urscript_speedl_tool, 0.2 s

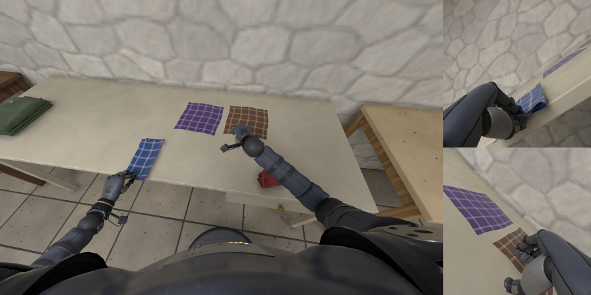R 71 576 461, -6 94 33, -16 -34 93, 40, tips 15 19 125, 21 74 126, 4 74 125, -13 74 121, -28 77 109. L -413 644 282, 11 70 71, -10 71 -69, 0, tips 15 -38 125, 22 -53 126, 4 -53 126, -12 -48 122, -28 -50 109. Base. Head -5 55. Camera 1454, 0 82 57, 100 0 0

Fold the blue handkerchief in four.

speedl(in_tool([0.000, 0.000, 0.000, 0.00, 0.00, 0.00]), a=5) # right
rq_move(149) # right
set_thumb([0.000, 0.000, 0.000]) # right
set_index([0.000, 0.000, 0.000]) # right
set_middle([0.000, 0.000, 0.000]) # right
set_ring([0.000, 0.000, 0.000]) # right
set_little([0.000, 0.000, 0.000]) # right
speedl(in_tool([-0.002, -0.039, -0.025, -0.24, 0.00, 0.00]), a=5) # left
rq_move(255) # left
set_thumb([0.000, -0.014, -0.006]) # left
set_index([0.000, -0.004, 0.001]) # left
set_middle([0.000, 0.009, -0.001]) # left
set_ring([0.000, 0.000, 0.000]) # left
set_little([0.000, 0.000, 0.000]) # left
set_base([0.000, 0.000, 0.00])
set_head([0.00, 0.00])
